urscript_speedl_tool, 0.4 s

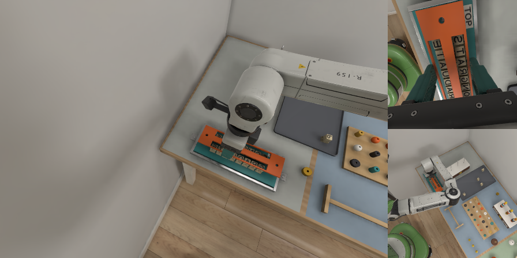R 105 482 184, 0 100 0, 44 0 90, 58. Base. Head 11 64. Camera 1350, 0 90 43, 100 0 0

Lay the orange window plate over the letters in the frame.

speedl(in_tool([0.002, 0.000, 0.019, 0.00, 0.00, 0.00]), a=5)
rq_move(124)
set_base([0.000, 0.000, 0.000])
set_head([0.00, 0.00])
